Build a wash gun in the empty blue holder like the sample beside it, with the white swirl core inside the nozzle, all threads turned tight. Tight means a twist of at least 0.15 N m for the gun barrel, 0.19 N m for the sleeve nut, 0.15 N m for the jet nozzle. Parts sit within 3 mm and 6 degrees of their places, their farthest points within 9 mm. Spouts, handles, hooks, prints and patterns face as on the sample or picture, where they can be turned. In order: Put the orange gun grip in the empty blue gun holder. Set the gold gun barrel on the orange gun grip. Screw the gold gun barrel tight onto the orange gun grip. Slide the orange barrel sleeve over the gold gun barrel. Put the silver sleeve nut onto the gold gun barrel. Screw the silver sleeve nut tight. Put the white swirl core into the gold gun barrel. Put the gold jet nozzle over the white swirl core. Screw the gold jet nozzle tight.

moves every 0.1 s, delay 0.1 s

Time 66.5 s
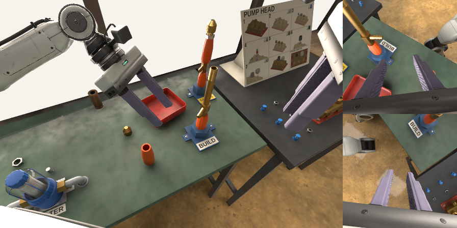C550 R560566295499600501534499594030e609484239 L496590318558579478464500407060e396557295 E512550

R531518467e538537474 L488511484506500518500
R529515469e533539474 L488510485507500518500
R523510476499500499500e524533479 L487510486507500518500
R515506484 L488511486506500518500
R507503493 L488510488506500517500
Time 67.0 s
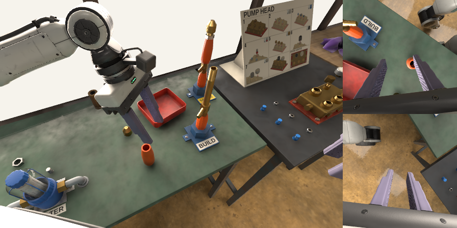C550 R576575278500600501533499594030e629504224 L489596310527596491465501406060e400551300 E512550

R502501498 L489509489506500516500
L491507491504500513500e517493510
L494505494503500509500e512491507
R500500500 L497503497501500505500
hold
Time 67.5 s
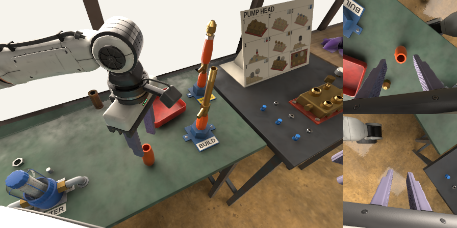C550 R578576276500600500534500594030e630506222 L484600304501600500466501406060e410548305 E512550

L500500500
hold
L500501500
L500508500
L500517499
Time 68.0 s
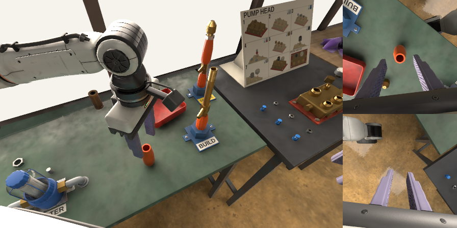C550 R578576276500600500534500594030e630506223 L484601304500600500465500406060e411548306 E512550

L501525499
L500529500
L500531500
L500529500
L500523500
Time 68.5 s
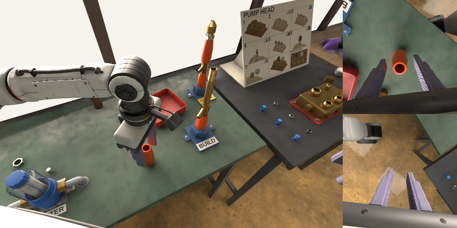C550 R578576276500600500534500594030e630506222 L484616303500600500465499406060e410554304 E512550

L500515500
L500507500
L500502500
hold
L500500500500500500468
hold
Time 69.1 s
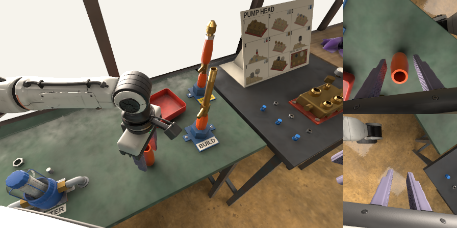C550 R578576276500600500534500594030e630506222 L484622304500600500465500406060e409558303 E512550

hold
hold
hold
hold
L500500500500500500493
L500500500500500500504
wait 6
L501490500
L502478501
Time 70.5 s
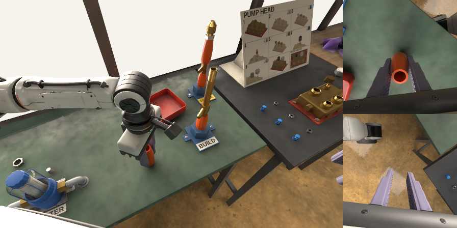C550 R578576276500600500534500594030e630506222 L484622304500600500465500406034e409558303 E512550

L505466504
L509458507
L514454510500500500500e515474512
L518453512e518464512
L520454512e522460511
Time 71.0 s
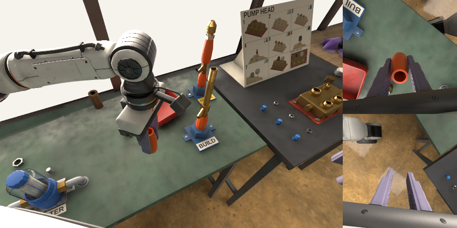C550 R578576276500600500534500594030e630506222 L488602307500600500465500406034e414548307 E512550

L522455512e522458507
Re500501499 L523455511e523457504
L524453510e524458501
L523456510e524460498
L524458511e525463495
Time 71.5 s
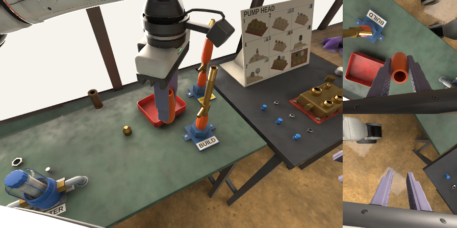C550 R578576276500600500534500594030e630505222 L500576313500600500465500406034e427524311 E512550

L526457512e529465493
L527458514e531468491
L529462518e534469488
L530468522e538473486
L530479525e539486488
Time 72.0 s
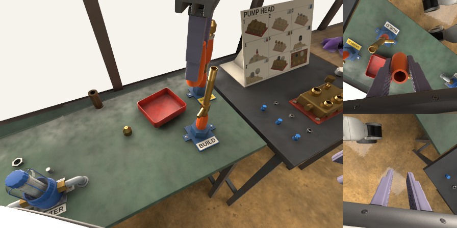C550 R578576276500600500534500594030e630505222 L515553320499600499465499406034e445505306 E512550

L527492526
L516505518
L506514508
L501511503
hold
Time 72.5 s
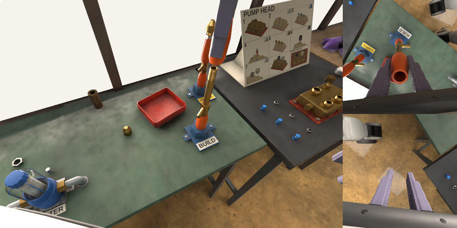C550 R578576276500600500534500594030e630505222 L526550330500600500465500406034e460503303 E512550

hold
hold
L500502501
L500504501
L500505501
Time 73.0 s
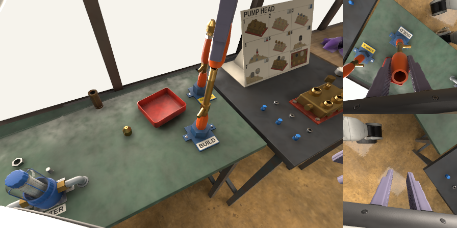C550 R578576276500600500534500594030e630505222 L526551331500600500465500406034e459504303 E512550

L500504501
L500504500
L500505500
L499505500
L499505500
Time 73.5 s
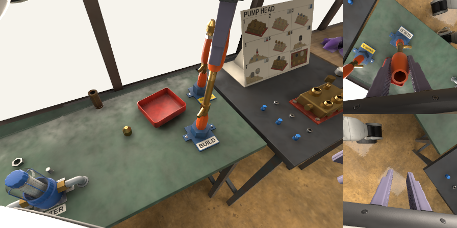C550 R578576276500600500534500594030e630505222 L526554331500600500465500406034e459506304 E512550

L500504500
hold
hold
hold
L500509499
L500519499
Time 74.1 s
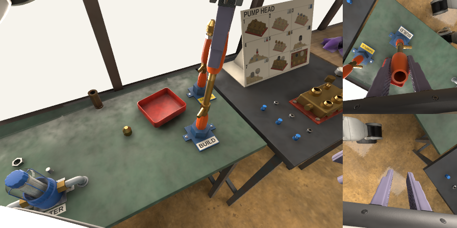C550 R578576276500600500534500594030e630505222 L526555331500600500465500406034e458506305 E512550

L500526500e494509505
L500530501e494510505
L500533500
L500533500
L500531500
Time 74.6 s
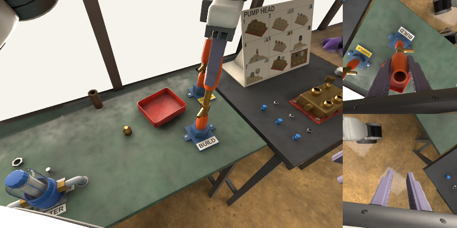C550 R578576276500600500534500594030e630505222 L526570331500600500465500406034e456512308 E512550

L500528500
L500520500
L500512500
L500505499
hold
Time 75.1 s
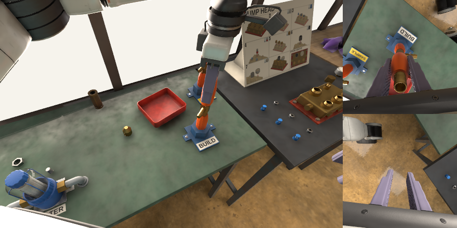C550 R578576276500600500534500594030e630505222 L526583331500600500465500406034e454519310 E512550

L500500500
hold
L500500500500500500514
hold
hold
hold
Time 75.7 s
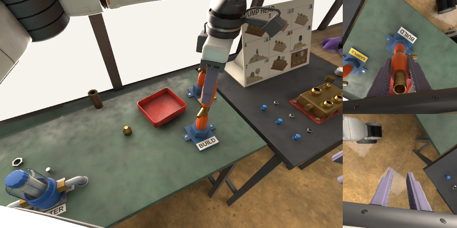C550 R578576276500600500534500594030e630505222 L526584331500600500465500406042e454519310 E512550

hold
hold
L500490500
L500478500e501487496
L500465500e503480494
L500456500500499500506e505478492
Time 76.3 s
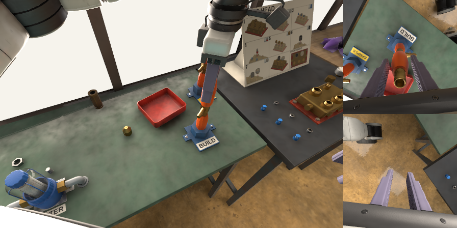C550 R578576276500600500534500594030e630505222 L526579331500600500465500406048e454516309 E512550

L500452500500497500500
L497455499500495500500
L488468497500489500500
L478483495500484500500
L466496494500483500500e464493502
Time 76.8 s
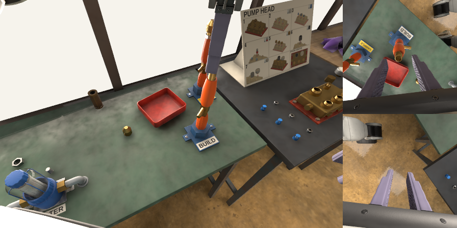C550 R578576276500600500534500594030e630505222 L524556330500600500475500403054e455506305 E512550

L457506493500483500500e454497502
L453513491499483500500e450503501
L452518491499485500500e450507499
L452520491499487501500e450509495
L453522491499488501500
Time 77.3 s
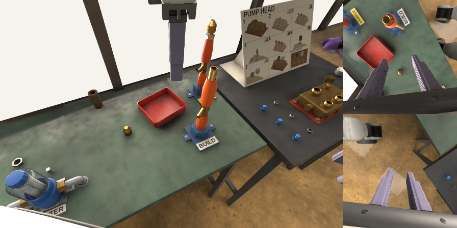C550 R578576276500600500534500594030e630506222 L501560326501600501507501400054e429506305 E512550

L454523491499488501500
L454523491499489500500
L454523491499489500500
L454524491500489501500e458515480
L454524491500490501500e461515477
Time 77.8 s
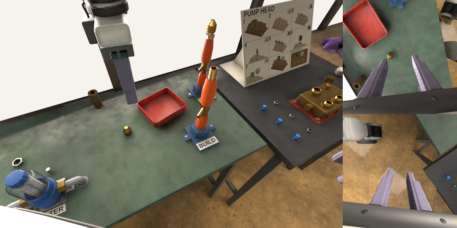C550 R578576276500600500534500594030e630506222 L475572321501600500529500404054e403514298 E512550

L454524491499490501500e462517474
L455525491499490500500e464519471
L455525492500490500500
L454524491500490501500
L454524491500490501500
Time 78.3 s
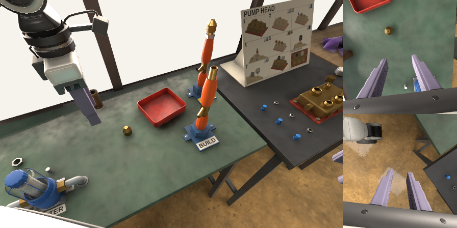C550 R578576276500600500534500594030e630505222 L449586316501600500548500412054e381524282 E512550

L455525491500490501500
L455525491499490501500
L455524491499490501500
L454524492500489500500
L454524492500489500500
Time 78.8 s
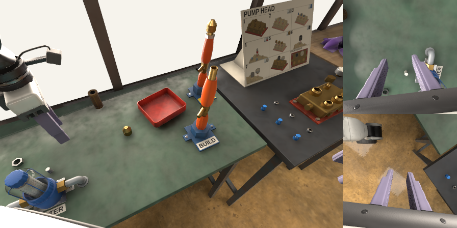C550 R578576276500600500534500594030e630505222 L424600310500600500564500423054e368536260 E512550

L454523491500489501500
L454523491500489501500
L454523491500489501500e498510467
L455521492500489501500e499510470
L458519493501489500500
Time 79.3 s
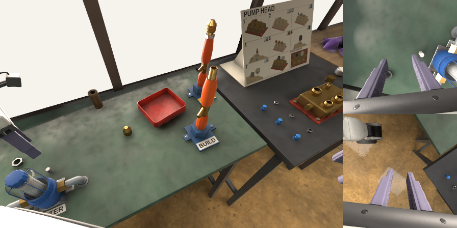C550 R578576276500600500534500594030e630505222 L398613305500600500579499439054e364542238 E512550

L467515494500491501500
L478510495500494501500
L489504498
L497501499500499500500
hold
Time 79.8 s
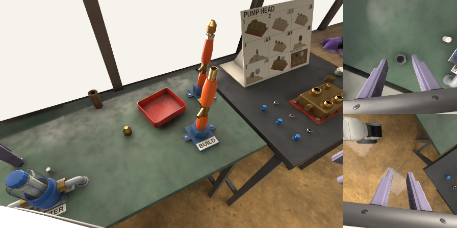C550 R578576276500600500534500594030e630505222 L383620302500600500587500450054e365544230 E512550

hold
hold
hold
L500507499
L501514498
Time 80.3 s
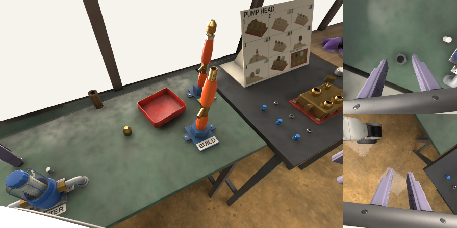C550 R578576276500600500534500594030e630505222 L383621302500600500587500451054e365544230 E512550

L501515499
L500512500
L500507500
L500502500
hold
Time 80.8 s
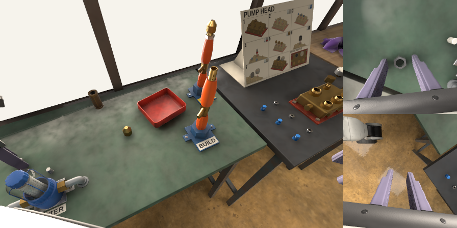C550 R578576276500600500534500594030e630505222 L383627302500600500587500451054e365543231 E512550

L500500499500499500464
hold
L500500500
hold
hold
hold
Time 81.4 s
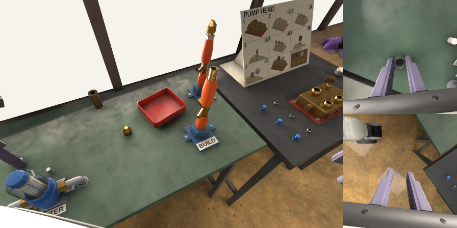C550 R578576276500600500534500594030e630505222 L383627302500600500587500451025e365543231 E512550

hold
L500500500500500500492
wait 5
L500492500500499500500e500503497
L502482501500496500500e500503496
L508474502500490500500e500502499
L515470503500485501500e500501505
L526468505500483500500
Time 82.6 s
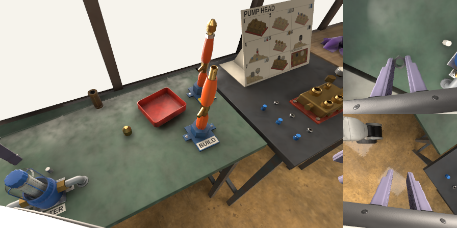C550 R578575276500600500534500594030e630505222 L384619302500600501591500458025e365544230 E512550

L535467507499483500500
L540468508499483500500
L543470509500484499500
L545472509500485499500
L546473509499486499500
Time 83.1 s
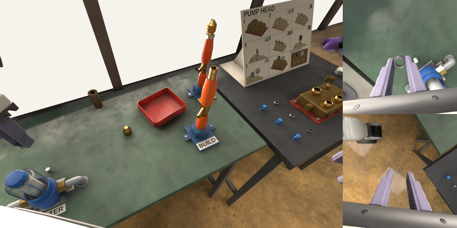C550 R578576276500600500534500594030e630505222 L403602306500600501599501489025e365541242 E512550

L547474509499487499500
L547475510500487500500
L547476509500487500500e517478543
L547477509500488499500
L547477510500488499500
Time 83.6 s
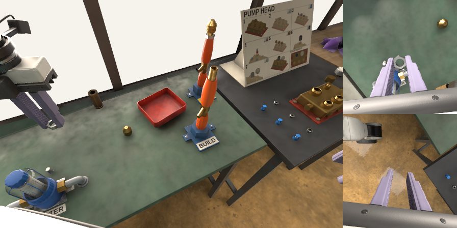C550 R578576276500600500534500594030e630505222 L430587311499600500599501515025e371532266 E512550

L548478510500488499500
L548479510501488499500
L548479509501488499500
L549478509500488499500e538475529
L549479510500489499500
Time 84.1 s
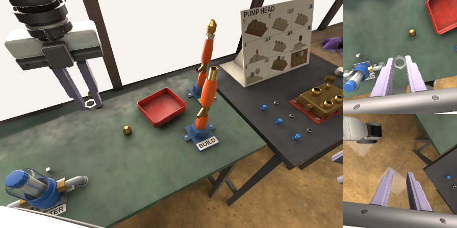C550 R578576276500600500534500594030e630505222 L456575317499600500593500537025e388519288 E512550

L549480510500489500500
L549480510501488500500
L549480510501487499500
L549481510501487499500
L549482510500487499500e547483508
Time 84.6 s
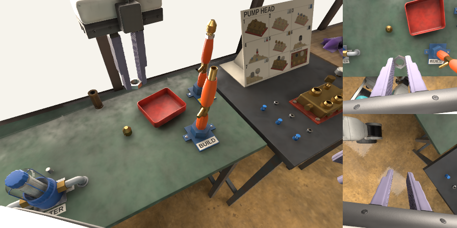C550 R578576276500600500534500594030e630505222 L484563322499600500582501558025e413507301 E512550

L549482510500486499500e549484504
L549483510501485499500e549487501
L549486510501484500500
L546490509501483500500
L540495508501482499500
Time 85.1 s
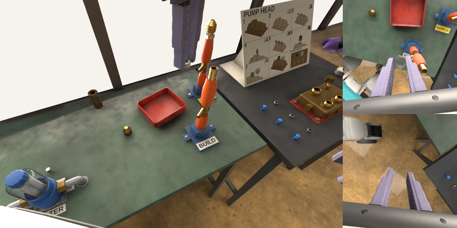C550 R578576276500600500534500594030e630505222 L511554328499600499562501578025e442500303 E512550

L530501507501482499500
L520507505501483499500
L510511503501488500500
L503511502500493500500
L501507501
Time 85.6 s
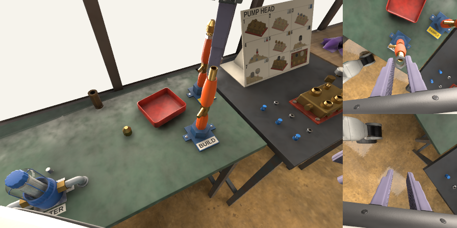C550 R578576276500600500534500594030e630505222 L526555331500600500535500594025e458501302 E512550

L500502500
hold
hold
hold
L499502500
L499504500
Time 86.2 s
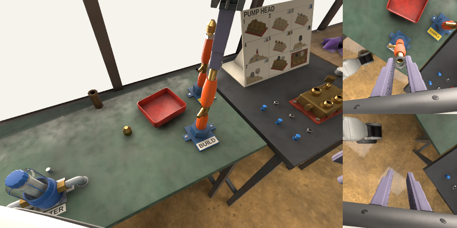C550 R578576276500600500534500594030e630505222 L526557331500600500533500594025e458502302 E512550

L499505500
L500505500
L500505500
L500505500
L500505500e499498499
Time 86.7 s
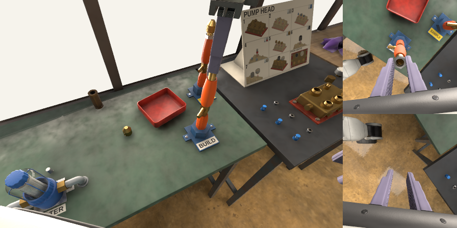C550 R578576276500600500534500594030e630505222 L526560331500600500533500594025e457503303 E512550

L500505500
L500505500
L500506500
L500505500
L500505500
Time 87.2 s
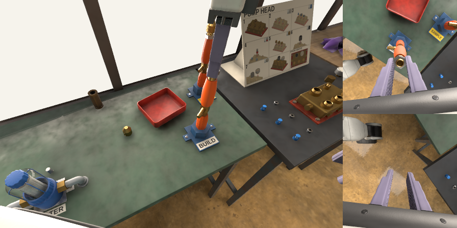C550 R578576276500600500534500594030e630505222 L526563331500600500533500594025e457503303 E512550

L500505500
L500505500
L500505500
L500504500
L500503500
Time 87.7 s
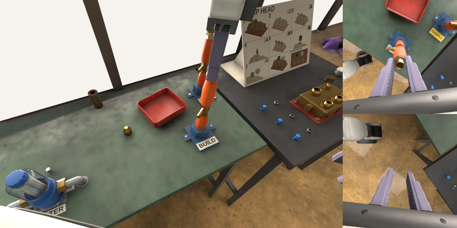C550 R578576276500600500534500594030e630505222 L526565331500600500533500594025e456504304 E512550

hold
L500500500
hold
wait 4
L500500500500513500500
L500500500500528500500
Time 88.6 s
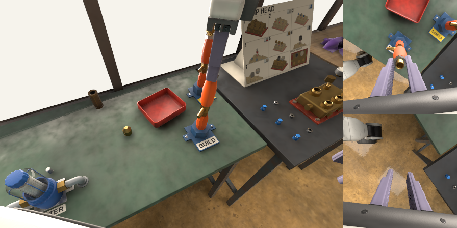C550 R578576276500600500534500594030e630505222 L526565331500600500536500593025e456504304 E512550

L499500500500540500500
L499500500500548500500e499505503
L500500500500551500500
L500500500500552500500
L500500500500552500500e500505502
